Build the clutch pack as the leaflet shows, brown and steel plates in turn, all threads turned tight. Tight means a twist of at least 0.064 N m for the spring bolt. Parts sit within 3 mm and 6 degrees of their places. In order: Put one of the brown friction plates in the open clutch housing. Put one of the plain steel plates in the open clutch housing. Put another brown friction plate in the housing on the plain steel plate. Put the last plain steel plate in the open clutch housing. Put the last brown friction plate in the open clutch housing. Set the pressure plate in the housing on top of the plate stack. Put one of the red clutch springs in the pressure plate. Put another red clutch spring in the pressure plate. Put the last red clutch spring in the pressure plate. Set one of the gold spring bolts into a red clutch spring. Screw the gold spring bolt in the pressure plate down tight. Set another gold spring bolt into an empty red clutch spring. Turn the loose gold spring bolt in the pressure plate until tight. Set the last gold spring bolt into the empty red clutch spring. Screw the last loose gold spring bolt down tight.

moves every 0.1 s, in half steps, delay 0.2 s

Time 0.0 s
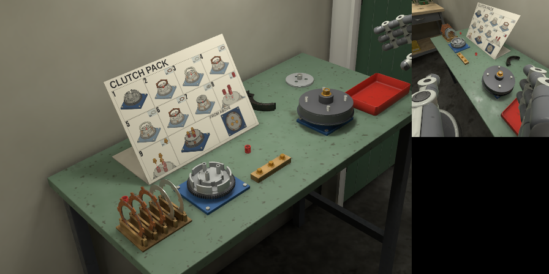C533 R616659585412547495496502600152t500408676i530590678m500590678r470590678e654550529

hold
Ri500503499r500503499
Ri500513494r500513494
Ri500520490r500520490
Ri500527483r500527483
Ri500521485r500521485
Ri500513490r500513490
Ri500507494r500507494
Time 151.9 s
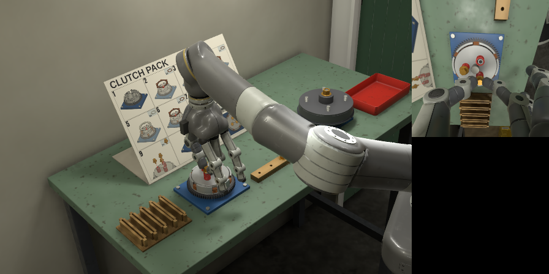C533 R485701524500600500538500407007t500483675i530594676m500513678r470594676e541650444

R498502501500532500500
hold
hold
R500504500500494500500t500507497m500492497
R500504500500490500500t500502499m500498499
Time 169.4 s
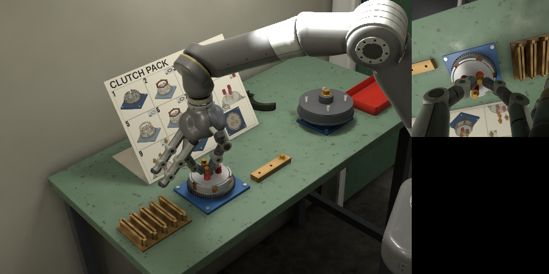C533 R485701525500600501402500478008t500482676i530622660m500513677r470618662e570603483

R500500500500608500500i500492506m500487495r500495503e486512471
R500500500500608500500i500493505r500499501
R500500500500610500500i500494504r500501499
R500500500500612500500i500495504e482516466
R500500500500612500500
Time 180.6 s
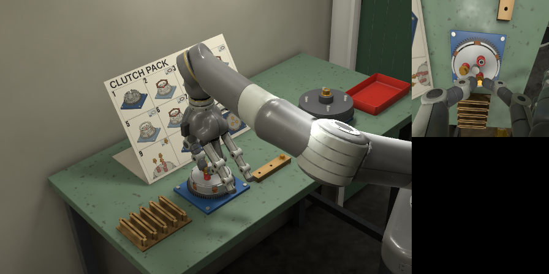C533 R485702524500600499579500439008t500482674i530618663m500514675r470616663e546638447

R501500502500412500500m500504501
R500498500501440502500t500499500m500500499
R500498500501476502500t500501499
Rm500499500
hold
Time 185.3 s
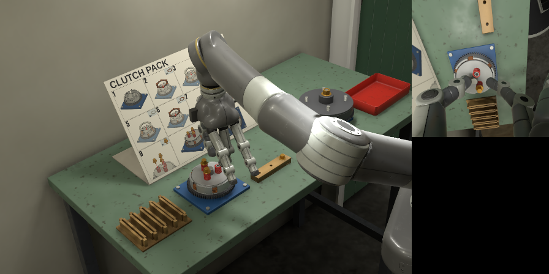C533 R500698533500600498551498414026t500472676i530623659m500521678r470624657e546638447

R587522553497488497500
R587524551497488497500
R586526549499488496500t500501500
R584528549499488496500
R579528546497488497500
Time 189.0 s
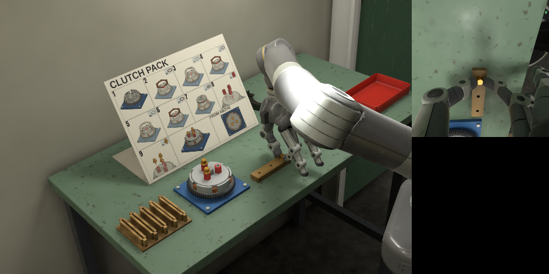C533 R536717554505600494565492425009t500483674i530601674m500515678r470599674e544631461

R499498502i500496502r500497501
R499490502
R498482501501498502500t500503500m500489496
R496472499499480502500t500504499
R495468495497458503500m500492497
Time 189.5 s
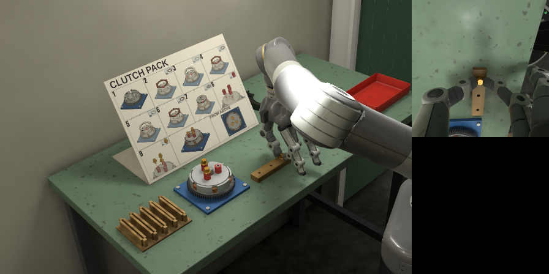C533 R536715554505600494566493425008t500482674i530595676m500513677r470594676e545630461

R488470493495430505500t500506498m500492497
R480472489495408505500
R478474487495400505500
R476478488496398507500
R475480486496398507500
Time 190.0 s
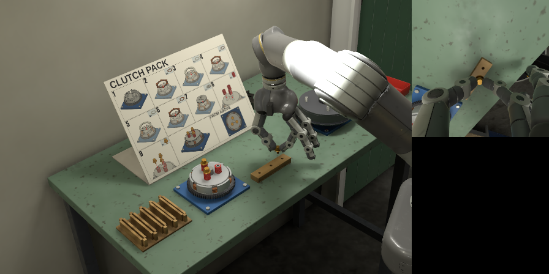C533 R532707552505600493599494485007t500482675i530595676m500513677r470594676e559614466

R473482487496398507500
R472482487494398508500
R473484485494398508500
R473484485496398509500
R472486483496400509500
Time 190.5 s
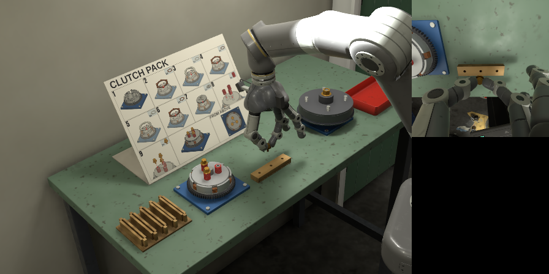C533 R525702548504600493567502575007t500482675i530595676m500513677r470594676e575601476

R471488485496400507500
R471488485496398507500e516494520
R470488483496398509500e511496518
R470490483496398509500
R471492485498398507500
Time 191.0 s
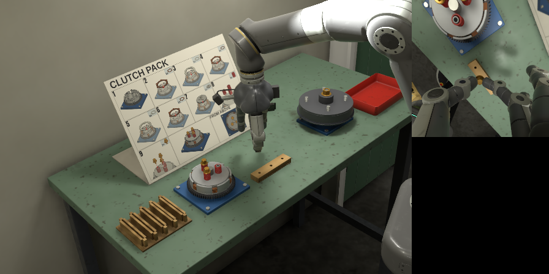C533 R517698544503600493475507596007t500482675i530595676m500513677r470594676e581597483

R471492485498398507500
R470492483496398509500
R469494486496398509500
R469496484498398509500
R469496484498398509500
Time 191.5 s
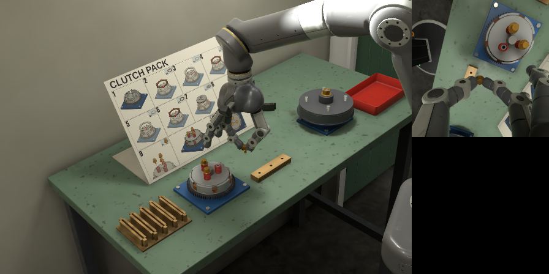C533 R507696539502600493403503523007t500482675i530595676m500513677r470594676e582597488

R470498483498398509500e489504505
R470500483498398509500
R468502482500396508500
R471502485500398508500
R471502485498398509500
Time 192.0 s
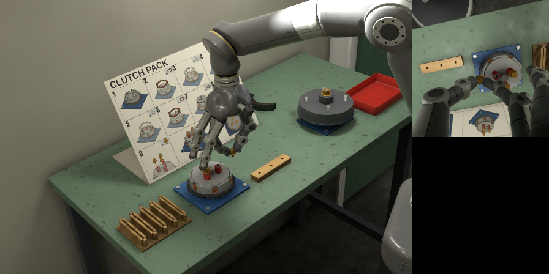C533 R500696535501600493421497438007t500482675i530595676m500513677r470594676e580598490

R471504485498400509500
R473506487500410508500
R478506489500426506500
R488504493499458504500
R496502499501486502500
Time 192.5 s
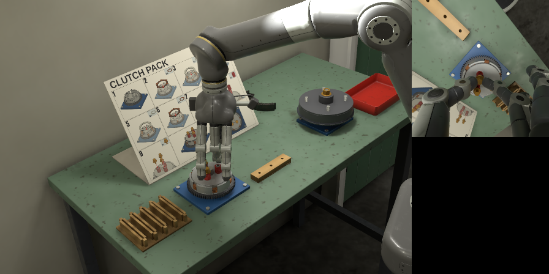C533 R492697531500600493497493400007t500482675i530595676m500513677r470594676e577599494

Rt500507498m500493498
hold
hold
R502504499m500490497
R500508500
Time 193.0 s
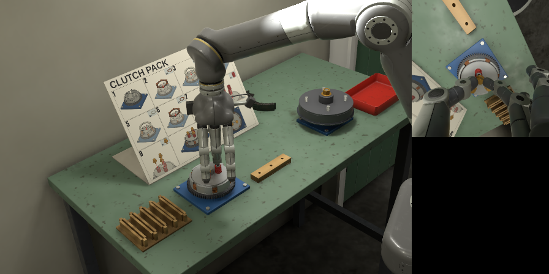C533 R492697531500600493504493400007t500484675i530595676m500514678r470594676e577599494

R500512500
R500512500
R500510500
R500508500
R500506500t500505498m500488495
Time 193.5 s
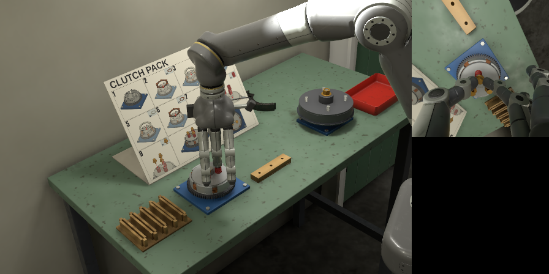C533 R492700531499600493503493400007t500483675i530595676m500514678r470594676e576600495

hold
hold
R500504500500522500500t500507497m500487494e497502488
R500504500500548500500t500508497
R502502499501572498500m500486494
R500502500501588498500m500487495
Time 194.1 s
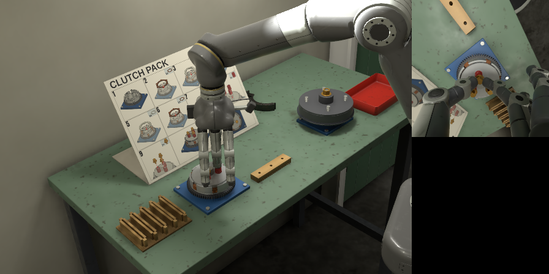C533 R492701531498600493486493401007t500483675i530595676m500513677r470594676e576600493

R499502498504596499500
R501502498504596499500
R500502500501596498500
R500502500499598498500e488504472
R499502498499600498500
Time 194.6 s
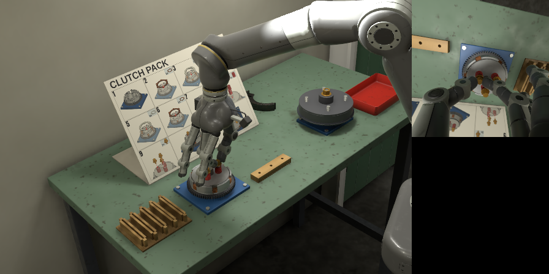C533 R492701531496600498415496447007t500483675i530595676m500513678r470594676e577599488

R499502498501602496500
R499502498499604496500
R499502498499608496500
R499502498499610496500e476518467
R499502498499610498500
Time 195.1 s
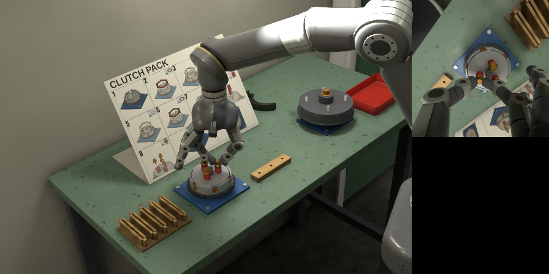C533 R492701531499600501409498542007t500483675i530595676m500513678r470594676e573602481

R499502498498608499500
R498502501498610499500e474520466
R498502499499610498500
R499502498500610500500
R499502498500610500500e471530456
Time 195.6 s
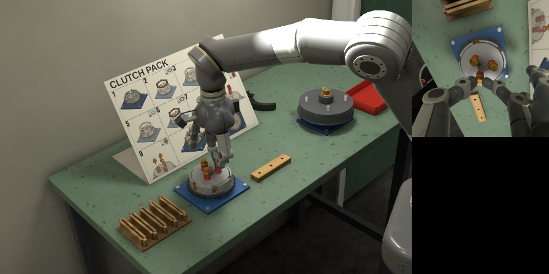C533 R492701531501600500481500598007t500482675i530595676m500512677r470594676e566607471

R498502499500610500500
R498502501500608500500
R498502501500608500500e465546456
R498502501500610500500
R498502501500610500500
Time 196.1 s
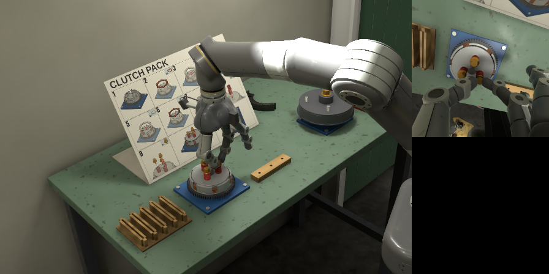C533 R493701531500600500582500558007t500482675i530595676m500512677r470594676e559616459

R499502502500610500500
R498502501500610500500
R498502501500598500500
R499502502500558500500t500509496m500488495
hold
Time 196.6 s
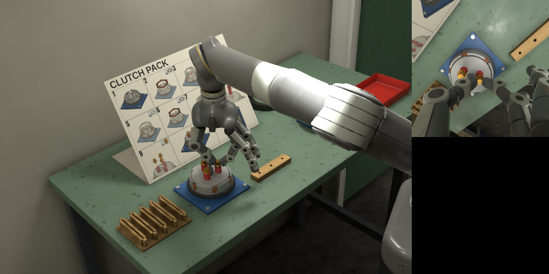C533 R492701530500600500595500469007t500482675i530595676m500513678r470594676e549631450

R501502502500502500500
hold
Rt500506498m500492497
R501502504500496500500t500502499m500498499
R501502504500488500500t500499500m500501500
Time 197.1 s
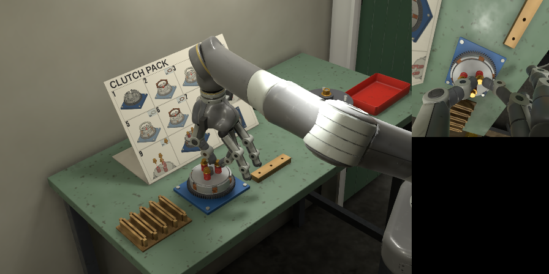C533 R492701530500600500588500453007t500483675i530595676m500513678r470594676e548633449

R501502502500478500500t500498500m500502500
R501502502500460500500t500497500m500502500e510482506
R501500502500428500500m500502500
R501500502500400500500t500498500
R501500502499388502500t500498500
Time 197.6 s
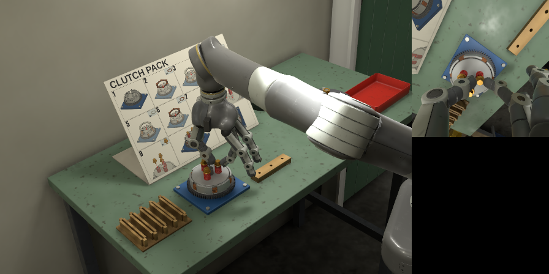C533 R492701531501600500599499486013t500480675i530595676m500516678r470594676e551628452

R500500500501386502500t500499500
R500498500500386500500t500501500
R498498501500388500500t500502500e533458543
R498500501500388500500
R500500500500388500500t500501500i500504498m500502500r500504498
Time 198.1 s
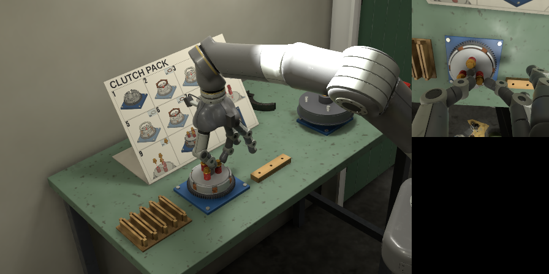C533 R492701531500600500559500581014t500480675i530595676m500517678r470594676e561612464

R500498500500388500500
R498498501500388500500e525476539
R498500501500386500500
R500500500498386501500t500499500i500510494r500510495
R500500500498390501500r500510495e519486530
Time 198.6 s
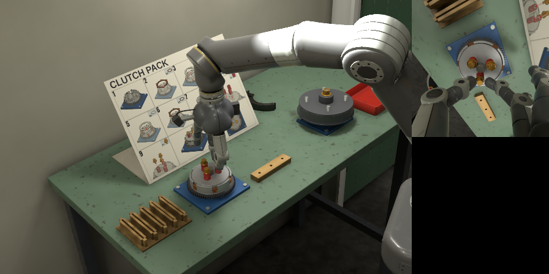C533 R492701531501600501455500590015t500480675i530598675m500519678r470598674e569605475

R500498500500392500500i500508496
R499500498500392500500
R499500498500392500500m500502501
R499502498500394500500m500503501
R499502498500396500500i500502498r500504498e507496517
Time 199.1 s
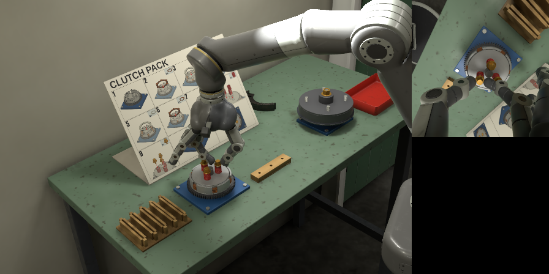C533 R492701531500600501400500496015t500479675i530609669m500518678r470607670e573601484

R500500500500398500500
R500500500500398500500
R501500496500398500500
R501502498500396500500
R502500499500396500500m500503501
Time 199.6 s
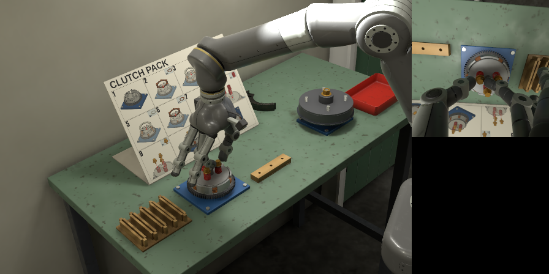C533 R492701531499600501440500420014t500479675i530611667m500517677r470612668e576600489

R501500502500398500500
R500500500500408500500i500504497r500503497e502500508
R500500500500446500500t500500501i500509494r500508494
R502500499500482500500t500499501i500509493r500510492
Ri500508494r500509493
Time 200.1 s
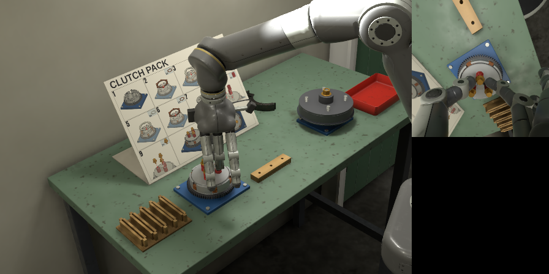C533 R492701530499600500519500402017t500479675i530615664m500520678r470615665e578599492

R500500500i500505495
Rt500505500i500504496m500495500r500504497
R500500500500506500500
R501500502500512500500t500505500i500502499m500495500
R500500500500522500500t500499500m500495500
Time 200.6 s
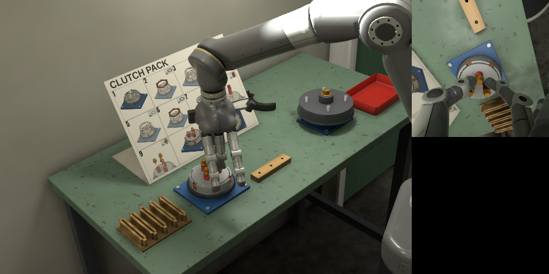C533 R492701531499600500518500402012t500481676i530624657m500517678r470624658e578599492

R499500498499538498500t500502499m500497499
R500500500499568498500t500506498i500497503m500493497r500499500
R498500501500592500500i500495505r500497502
R500500500500602500500i500494505r500497503
R500500500500602500500t500506498i500495504m500493497r500499501
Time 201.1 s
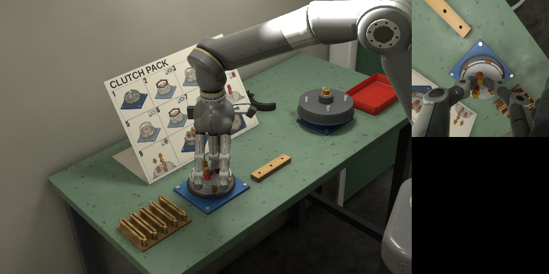C533 R492701531500600500468500405009t500482676i530623659m500514678r470619662e577600491

R498500501500602500500t500507498i500494505m500492497r500499500e489504476
R500500500500604500500t500508497i500492506m500491496r500497502
R500500500502604499500m500490496r500496503
R500500500500602500500t500509497m500489496r500492505
R500500500500602500500t500510496i500495503m500487495r500492505
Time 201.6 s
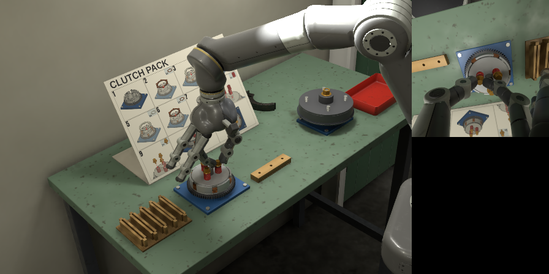C533 R492701531500600501401500485008t500483676i530612667m500514677r470614666e574601485

R498500501500604500500i500494504r500492505e484510473
R498500501500608500500i500493504r500492505
R500500500500608500500i500494504r500492505
R500500500500608500500
R500500500500610500500i500496502e478518465
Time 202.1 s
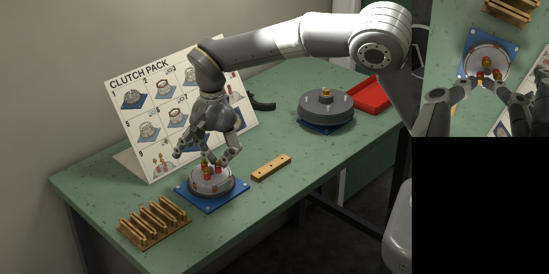C533 R492701531500600500428500569007t500483676i530604672m500513677r470602673e571603478

R500500500500612500500i500499500r500499500
R500500500500612500500
R500500500500614500500t500510496i500498501r500499500e472528458
R500502500500614500500i500496502r500497501
R500502500500614500500
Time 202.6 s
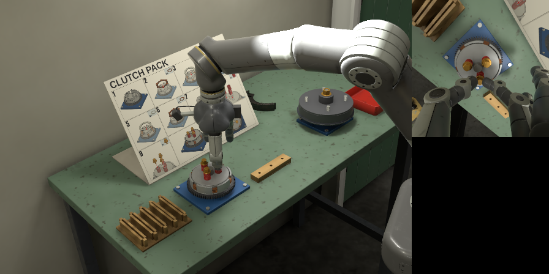C533 R492701531500600500526500597007t500483676i530601673m500513677r470599675e565609468

R501500502500612500500i500497501r500497501
R500500500500612500500e461552455
R500502500500614500500i500498501
R500502500500614500500
R500502500498612501500
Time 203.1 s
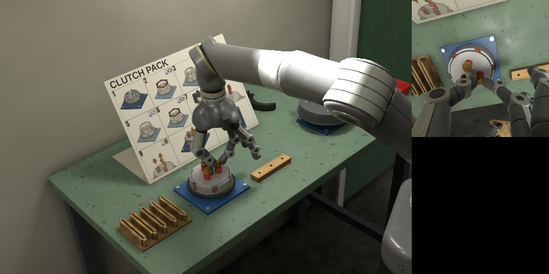C533 R492701531500600500598500522007t500483676i530597676m500513677r470595676e555621455

R500502500498602501500
R500500500500560500500
R501500502500518500500
hold
hold
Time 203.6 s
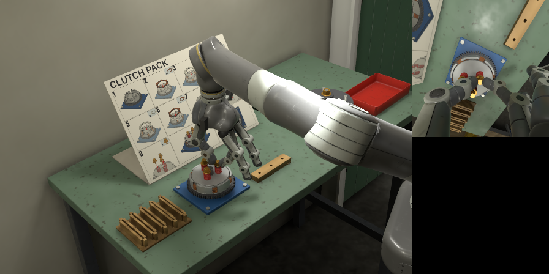C533 R492701531500600500588500453007t500483676i530596676m500513677r470595676e548633449

R500500500500496500500t500507497i500499500m500491496
R500500500500490500500t500502499i500499500m500497499
R501500502500478500500t500499500i500501500m500501500
R502500501500464500500t500498500i500501500m500502500
R502500501500432500500t500497500m500503500
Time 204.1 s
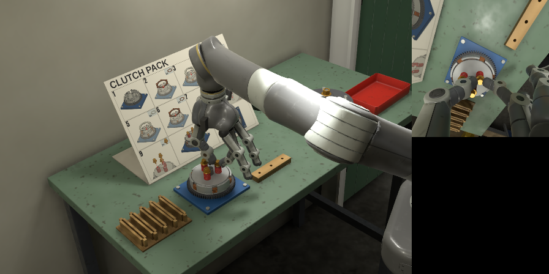C533 R492701531500600499592500461009t500482676i530595676m500515678r470595676e549631450

R500500500500402500500t500497500m500503500
R500500500501388502500t500497500e536444534
R500500500501386502500
R500500500500388500500t500499500i500513493m500501500r500514493
R498500501500388500500t500499500i500515491r500515492
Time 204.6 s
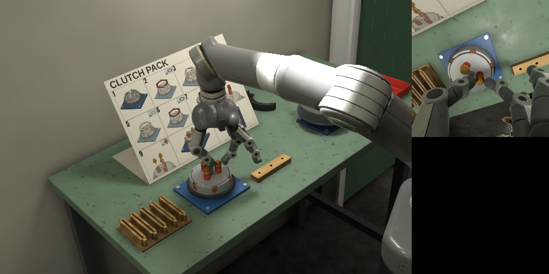C533 R493701531500600500588500547015t500479676i530596676m500518678r470595676e558617459

R498500501500386500500i500513492r500513493
R498498501500386500500r500506496
R498498501500388500500i500507495m500501500r500508495e525474539
R500498500500388500500i500509493r500510493
R499500498500388500500i500510492r500510492
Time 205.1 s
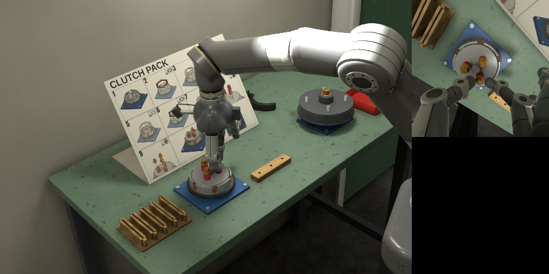C533 R492701531501600500489500599017t500478676i530614666m500519678r470615665e566607471

R500500500498388501500i500508494r500507494
R500500500500390500500i500505496e516486529
R500500500500392500500i500502498r500503497
R499500498500392500500i500501499r500502498
R498500499500392500500m500502501
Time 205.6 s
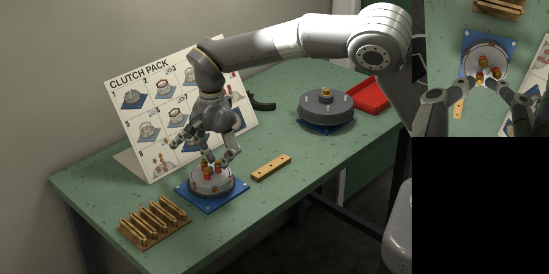C533 R492701531501600501412500548016t500478676i530623658m500518677r470623658e572602481

R499502498498394501500m500504502
R499502498500396500500e507496517
R500500500500398500500m500501500
R501498498500398500500
R503502495499398498500
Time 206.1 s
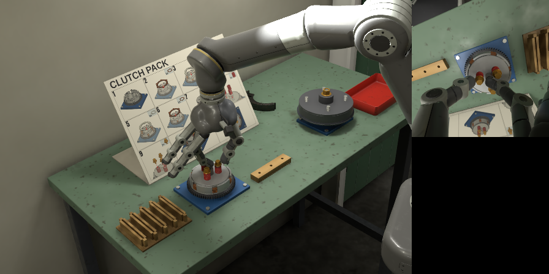C533 R492701531499600501413500451017t500478676i530624657m500518678r470624657e575600487

R501502498499396498500m500503501
R500502500500396500500
R501500502500398500500
R502498499500406500500e505498509
R500500500500442500500
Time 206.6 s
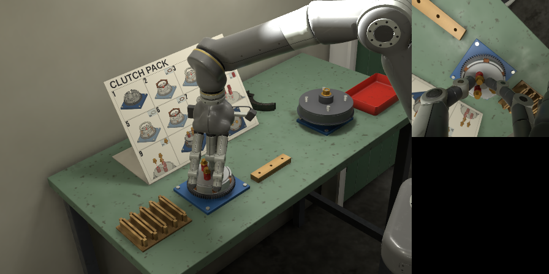C533 R492701531500600500503500400018t500478676i530624657m500520678r470624657e578599492

R500500500500480500500
hold
hold
R500500500500506500500t500504500m500496500
R500500500500510500500t500505500m500495500
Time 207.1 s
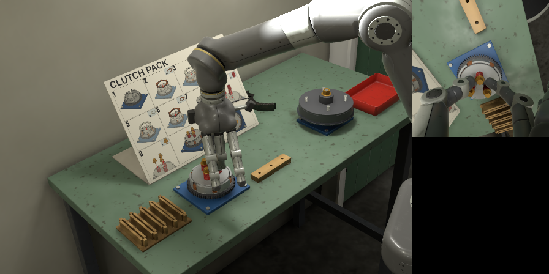C533 R492701531500600500520500402018t500478676i530624657m500520678r470624657e578599493

R500500500500520500500t500505500m500495500
R500500500500536500500t500505500m500495500
R499500498500564500500t500499500m500499500
R499500498500590500500t500503499i500499501m500495498r500499501
R500502500500602500500t500507497i500493506m500490496r500494505
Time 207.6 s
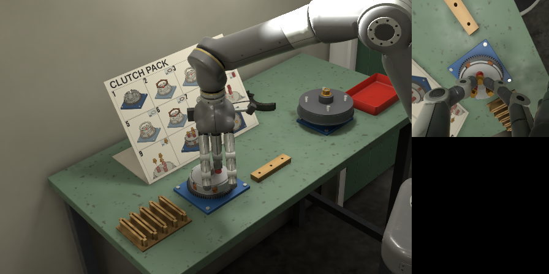C533 R492701531500600500488500401010t500482676i530624657m500515678r470624657e577599492

R500502500500604500500t500511495m500487494r500493506e490506478
R500500500500602500500i500492506r500492506
R500500500500602500500t500510496i500492506m500487495r500492506
R500500500500604500500i500492506r500492506
R500500500500604500500i500492505r500492505
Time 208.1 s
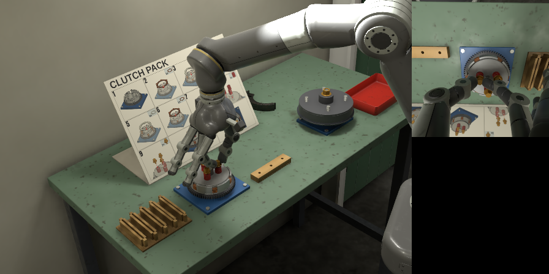C533 R492701531500600500411500454007t500483676i530615665m500513677r470615664e575600487

R500500500500602500500t500510496i500492505r500492505e487508475
R500500500500604500500i500492505r500492505
R500500500500608500500i500492505r500492505
R500500500500608500500i500493504r500492504
R500500500500608500500e481514468
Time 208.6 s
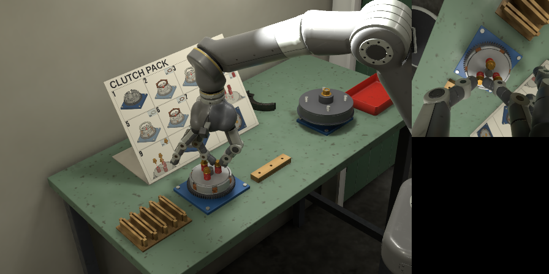C533 R492701531500600500420500560007t500483676i530602674m500513677r470602673e572602481

R500500500500610500500r500495502
R500500500500612500500
R500500500500612500500e475522461
R500500500500614500500
R500500500500614500500
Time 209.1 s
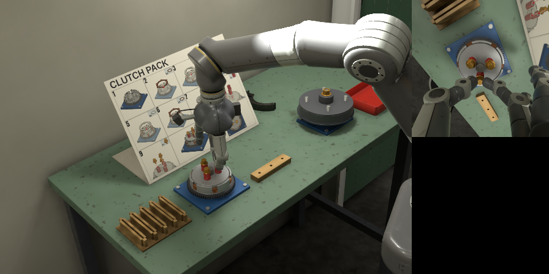C533 R492701531500600500513500599007t500483676i530599675m500513677r470596676e566607471

R500500500500612500500e467538457
R500502500500612500500
R500500500500614500500
R501500502498614501500
R501502502500612500500e458558460
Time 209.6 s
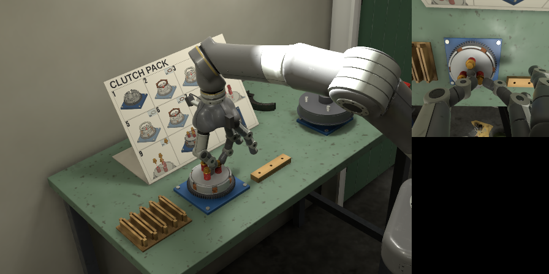C533 R492701531500600500594500534007t500483676i530599675m500513678r470596676e558617458

R500500500500612500500
R500500500500606500500
R501500502500566500500
hold
hold
